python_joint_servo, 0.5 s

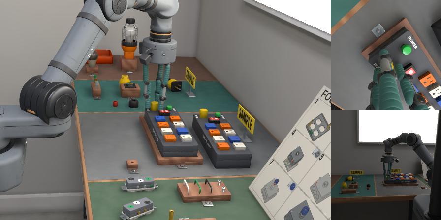R joints -4 -37 33 73 -25 87 -80, 532 288 891, 0 1 -100, 100 9 0, 32. Torso joints 620. Base. Camera 229 -1182 1425, 21 91 -34, 98 -20 7
arm.servo_j([-0.076, -0.638, 0.576, 1.282, -0.438, 1.525, -1.393])
arm.gripper.move(0.032)
torso.move(0.620)
base.move(0.000, 0.000, 0.000)

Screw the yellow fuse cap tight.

arm.servo_j([-0.045, -0.678, 0.586, 1.265, -0.440, 1.534, -2.291])
